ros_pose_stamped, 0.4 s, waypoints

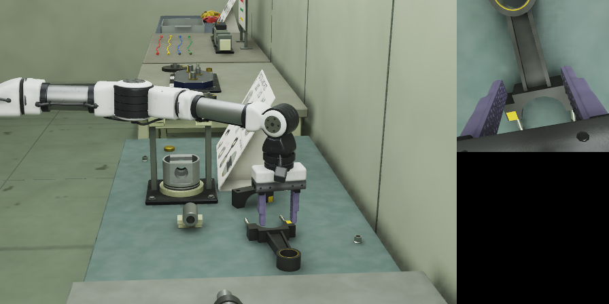R 920 -163 72, 0 0 -100, -99 -12 0, 60. Base. Camera 721 -1473 641, 6 95 -30, 100 -7 0
pose: {position: {x: 0.9197, y: -0.1634, z: 0.0722}, orientation: {x: -0.749, y: 0.662, z: -0.001, w: 0.002}}
gripper: {position: 0.0602}
base: {forward: 0.0000, left: 0.0000, turn_left: 0.000}

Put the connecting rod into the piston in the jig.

pose: {position: {x: 0.9213, y: -0.1653, z: 0.0146}, orientation: {x: -0.747, y: 0.665, z: 0.001, w: 0.000}}
base: {forward: 0.0000, left: 0.0001, turn_left: 0.000}
